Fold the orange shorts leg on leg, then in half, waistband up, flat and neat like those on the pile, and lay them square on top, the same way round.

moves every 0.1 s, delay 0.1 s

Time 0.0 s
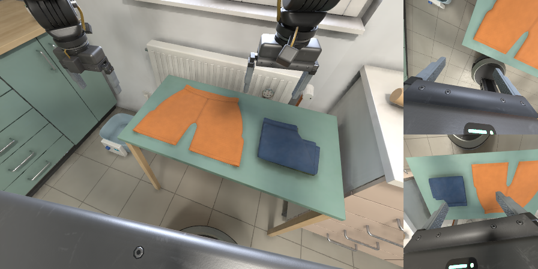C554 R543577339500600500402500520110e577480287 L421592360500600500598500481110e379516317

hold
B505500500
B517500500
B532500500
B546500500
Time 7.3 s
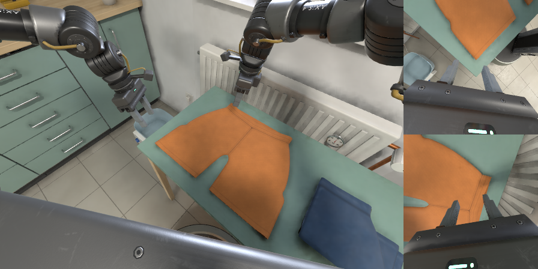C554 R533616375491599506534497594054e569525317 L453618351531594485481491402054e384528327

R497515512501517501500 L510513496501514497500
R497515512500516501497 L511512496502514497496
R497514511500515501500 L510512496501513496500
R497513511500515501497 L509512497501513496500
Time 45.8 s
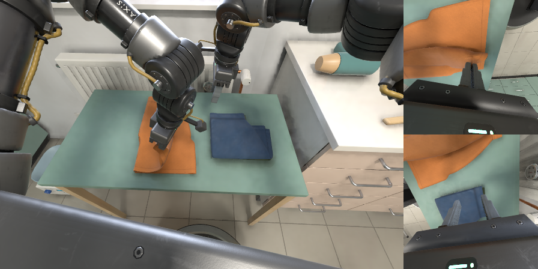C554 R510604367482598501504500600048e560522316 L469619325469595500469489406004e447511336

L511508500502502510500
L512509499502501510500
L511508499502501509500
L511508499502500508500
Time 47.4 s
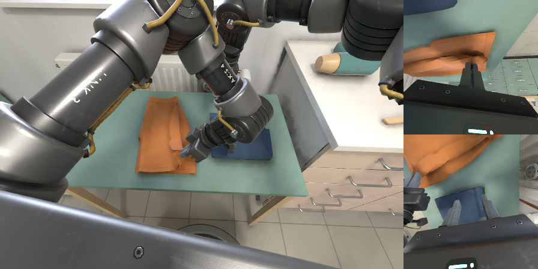C554 R510604367482598501504500600048e560522316 L483630324438578506472485405004e488527328

hold
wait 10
L500500500500500500514
L500500500500500500513
hold
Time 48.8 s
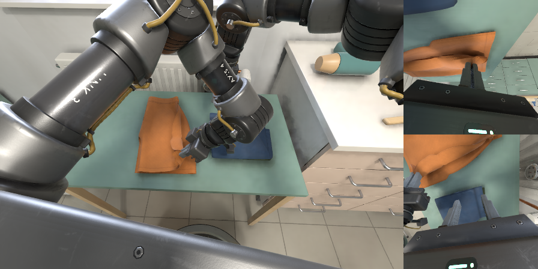C554 R510604367482598501504500600048e560522316 L483630324438578506472485405004e488527328

hold
L500500499500500500516
hold
hold
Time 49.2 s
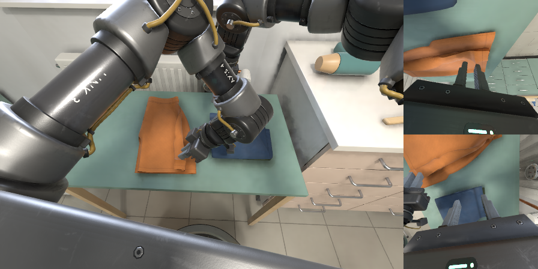C554 R510604367482598501504500600048e560522316 L483630324438578506472485405023e488527328

hold
hold
hold
hold
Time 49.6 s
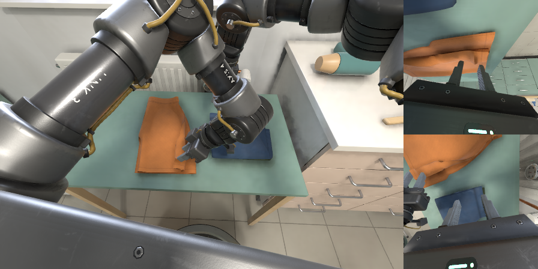C554 R510604367482598501504500600048e560522316 L483630324438578506472485405033e488527328

L503500500499500499500
L506500500499500498500
L509499500499500496500
L510499500499500495500
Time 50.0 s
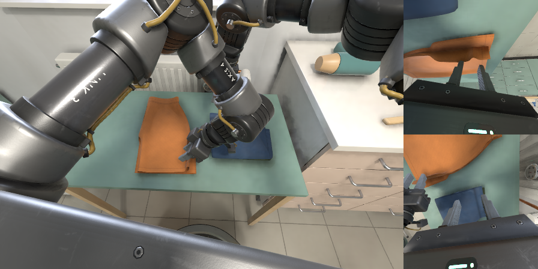C554 R510604367482598501504500600048e560522316 L484630324440580505471484405033e487527328

L511499499499500495500
L512499499499500494500
L513498500499500493500
L514497500499499493500
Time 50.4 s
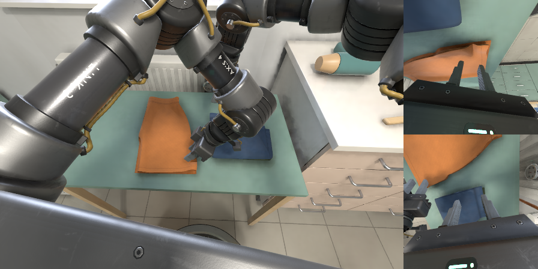C554 R510604367482598501504500600048e560522316 L489629324447584504470485406033e485526328

L514495500500498493500
L513493500500497492500
L511491500500496492500
L508490500500496492500
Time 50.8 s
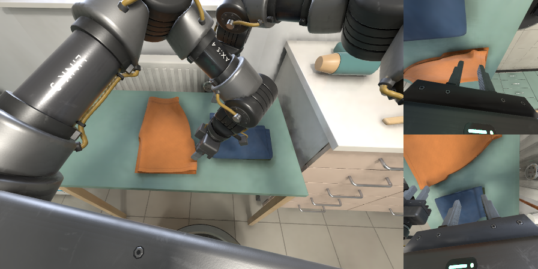C554 R510604367482598501504500600048e560522316 L495627324456590502472488405033e481523330

L505488501500496492500
L504487501500496491500e478485504
L503486502500496491500
L502485502501496492500
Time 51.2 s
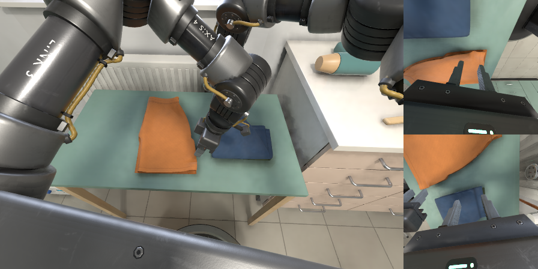C554 R510604367482598501504500600048e560522316 L497622324467595500476492403033e474518332

L501486502501496493500
L500488502500497494500
L500492502500498496500
hold
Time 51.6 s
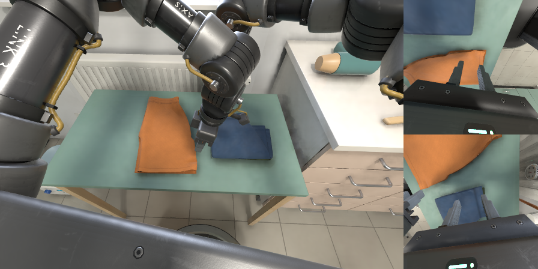C554 R510604367482598501504500600048e560522316 L498616325477597499480495402033e465513333

hold
hold
hold
L495500502
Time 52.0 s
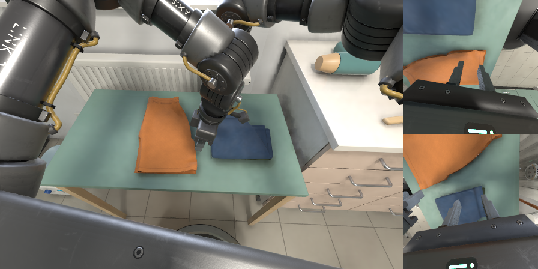C554 R510604367482598501504500600048e560522316 L498616325477597499481495402033e463512333

L491500504500499499500
L488499506500498497500
L487499507500498497503
L485500508500499497500
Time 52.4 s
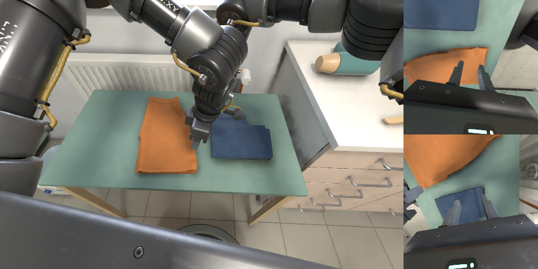C554 R510604367482598501504500600048e560522316 L494616327480598499482495402033e459512335

L484500509500499497504
L482500510500498497500
L481501510500498497500
R498501499 L480502510500498496500
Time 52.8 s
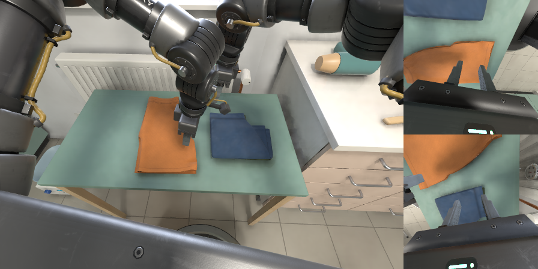C554 R510604367482598501504500600048e560522316 L487616331484599499484496401037e448512337

R495502497 L481502510500498496503e471499502
R494503496 L480502510500498496500
R493504496 L479502511501498496500
R493505496 L478503511500497496500
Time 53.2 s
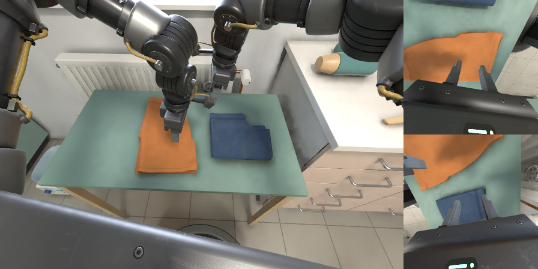C554 R508605366482598501504500600048e560523316 L478617336490600498487497401040e436513338

R492505496 L478504512500497496503
R491505496 L478505512500498496500
R491506495500499500500 L478505512501498496500
R491506494 L479505512501498496500
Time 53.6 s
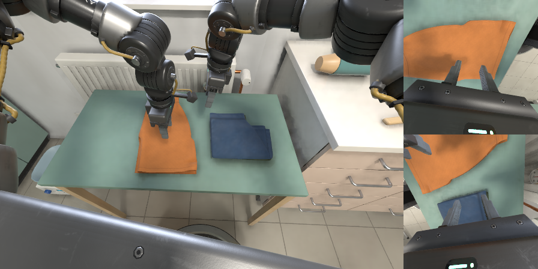C554 R504608364483598501504500600048e557524317 L468619341497600498491498400043e418517337

R490507494 L479505511500498496503
R489508494500500499500 L479506511500497496500
R489508495 L480507511500497496500
R489509494 L481507511501498496500e471517495
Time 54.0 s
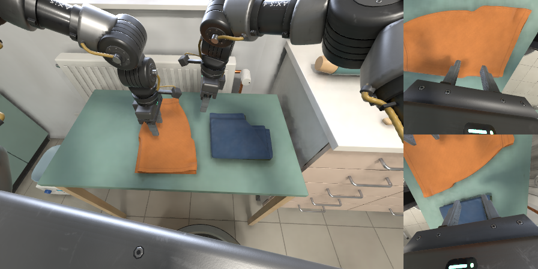C554 R500610362483599501503500600048e555526317 L460621345503600498494499400046e408519336

R489509494500499500500 L482507510501498497500e470521495
R490510494 L482507509500498497500
R490510494 L483507509500498497503
R489510494 L485506509500499497500
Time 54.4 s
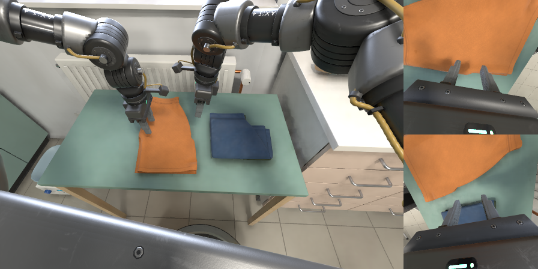C555 R496614359484599501503500600048e552528317 L452624350508600499497499400046e396527334

R489510494 L487506507500499497504
R490511495 L488505506500499498500
R490511495 L489505505501499498500
R491510495500499500500 L494503503501499499500
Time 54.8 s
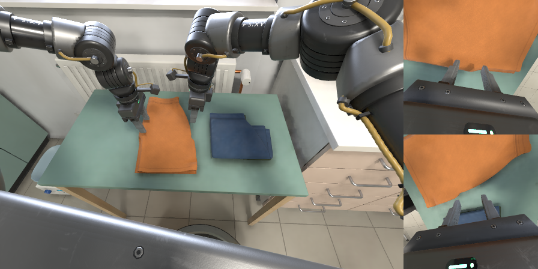C555 R491620357483599501503500600048e548532318 L446627353512599499498500400050e388531330

R491510494
R492510495
R492510496
R492509496
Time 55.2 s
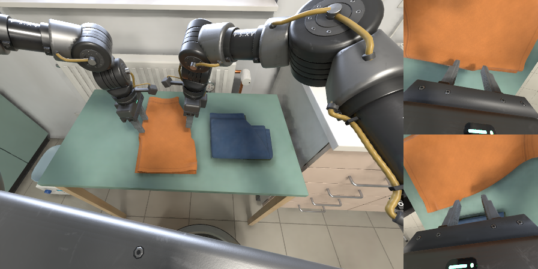C554 R487624355484599500502500600048e545535318 L446628353512599500499500400050e388531330

R493508496500500499503
R494507496
R495506497
R497504498
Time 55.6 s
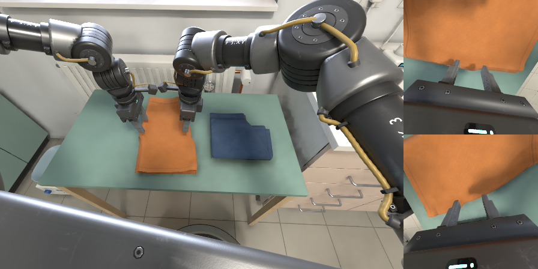C554 R484627353485599500502500600051e543537318 L446628353512599500499500400050e388531330

hold
hold
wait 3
R500502500 L500502500
R500506500 L500505500
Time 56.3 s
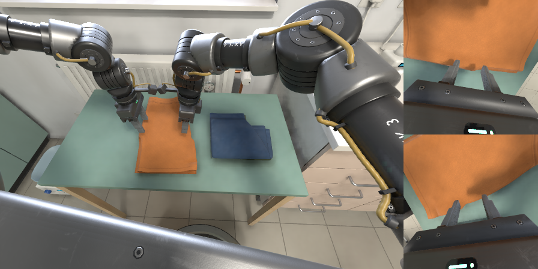C554 R484628353484599500502500600051e542538317 L446628353512599500499500400050e388531330

R499509500 L501508501
R499510501 L501510501
R499510501 L501511500
R500511500 L500511500
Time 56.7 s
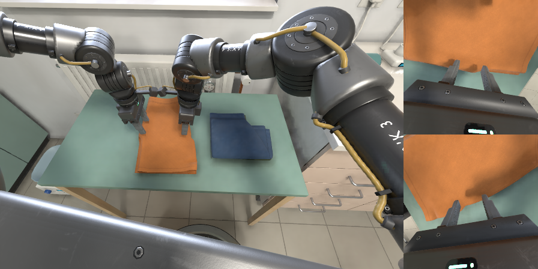C554 R483631353484599500502500600051e542540318 L446631354512599500499500400050e388533331

R499511500 L500511500
R499512500 L501512500
R499511500 L501511500e499514502
R500510500 L501510500
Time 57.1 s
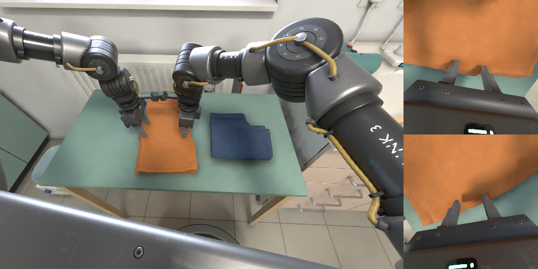C554 R483636353484599500502500600051e540544318 L446636354512599500499500400050e389536332

R499509500 L501508501
R499507500 L501507500
hold
hold
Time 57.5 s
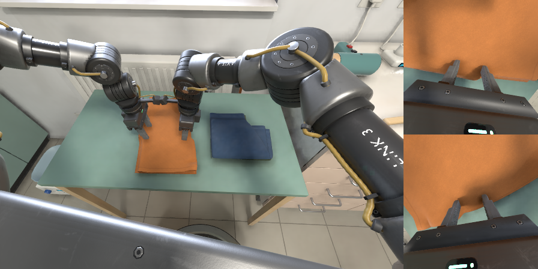C554 R483640353484599500502500600051e539546318 L447639354512599500499500400050e389540333

R500500500500500500497
L500500500
hold
R501500500500500500496
hold
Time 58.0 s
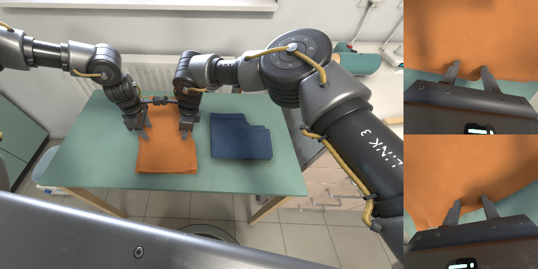C554 R483640353484599500502500600048e539547318 L446640354512599500499500400050e389541333

R500499500500500500503
hold
hold
hold
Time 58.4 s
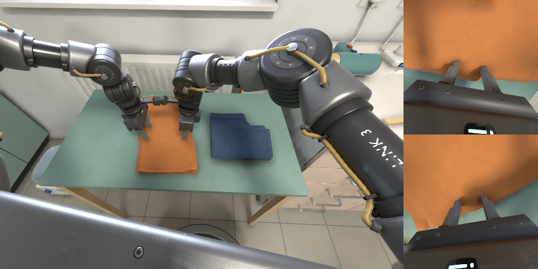C554 R483640353484599500502500600049e539547318 L446640354512599500499500400050e389541333

hold
R500501500 L500501500
R500502500 L500502500
R500503500 L500503500
R501504500 L500503500
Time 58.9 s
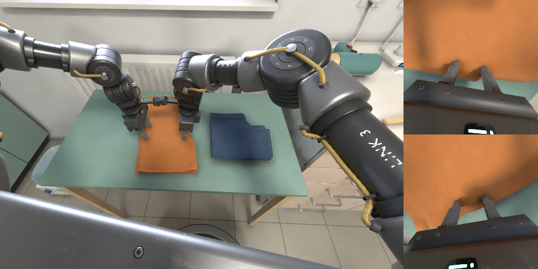C554 R483640354484599500502500600050e539547318 L446640354512599500499500400050e389541333

R501504499 L500504500
R500503499 L500504500
R500504500 L500504500
L500505500
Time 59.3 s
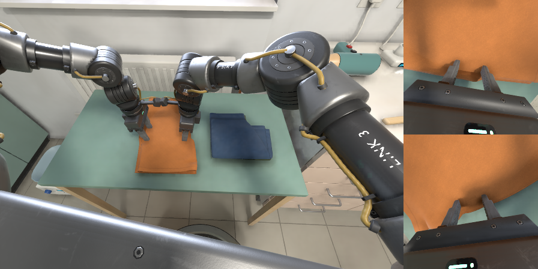C554 R483641354484599501502500600050e539548318 L446641354512599500499500400050e389542333

L500504500
R500503500
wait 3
R500504500500499500495 L500504500499500500494
hold
R500503500500500500500
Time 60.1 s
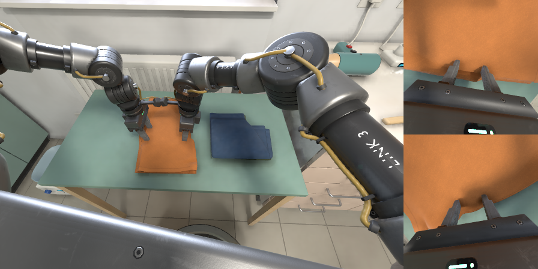C554 R483641354484599500501500600045e539548318 L446641354512599500499500400045e389542334

hold
R500503500500500500496 L500504500500500500496
hold
R500504501
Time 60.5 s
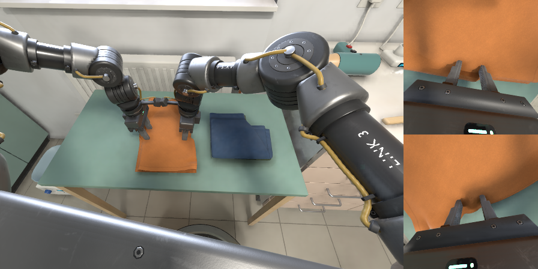C554 R483641354484599500501500600041e539548318 L446641354512599500499500400041e389542334

hold
R501503500500500500495 L500504500500500499495
hold
R500504501
hold
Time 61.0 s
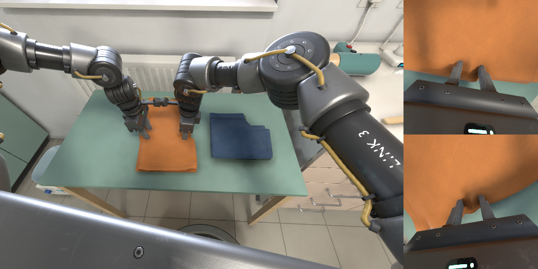C554 R483641354484599500501500600036e539548318 L447641354512599500499500400036e389542333

R500504501500500500496 L500504500499500500496
hold
R500503501500500500495 L499504500500500500495
hold
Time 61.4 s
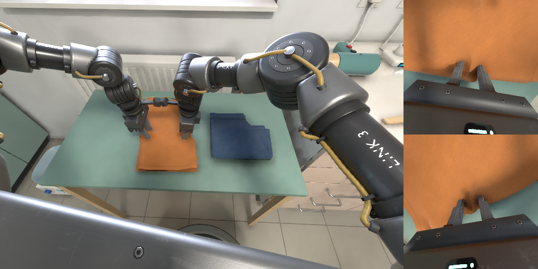C554 R483641354484599500501500600028e539548318 L447641354512599500498500400028e389542334

R500504500
hold
R500504500500500500496 L499505500499500500495
hold
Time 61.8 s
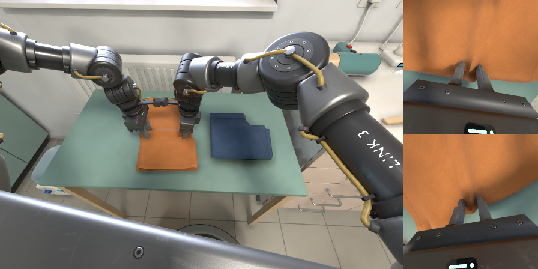C554 R483641354484599500501500600025e539548318 L447641354513599500498500400024e389542333

R501503501500500500495 L499504500499499500496
hold
R500504501500500500495 L499505500500500501494
hold
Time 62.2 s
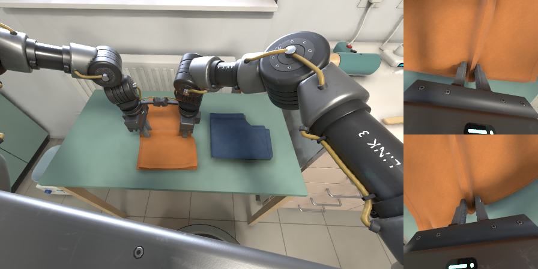C554 R483641354484599500501500600016e539548318 L447641354513599500499500400016e389542333

R500504501500500500495 L499504499499500500495
hold
R500504501500501500496 L499505499499500500495
hold
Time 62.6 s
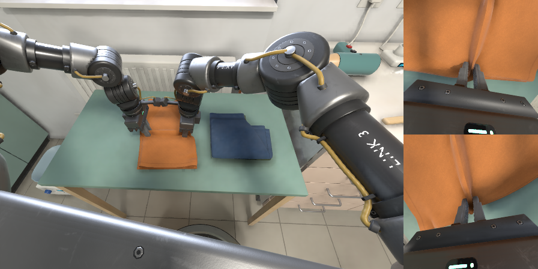C554 R482641354484599500501500600009e539548318 L447641355513599500499500400011e389542333

R501503501500500500497 L499505500499500500496
hold
R501504501
L499505500500500501500
